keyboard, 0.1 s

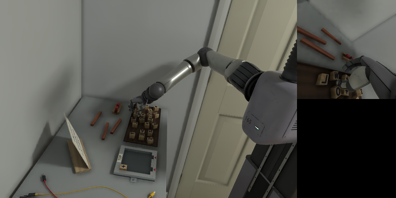R 22 632 996, 2 100 9, -76 -5 65, 30, tips 13 18 104, 20 60 105, 6 60 106, -8 34 55. Base. Camera 1495, 7 48 88, 99 -14 0

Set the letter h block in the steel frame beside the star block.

> d2 f2 w22 e3
